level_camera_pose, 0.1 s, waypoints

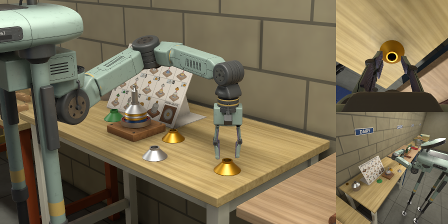R 167 582 1407, 0 100 0, 99 0 -11, 47. Base. Camera 645, -1 31 95, 100 3 0
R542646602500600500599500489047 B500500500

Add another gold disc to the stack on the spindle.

R542649602500600500599500489043
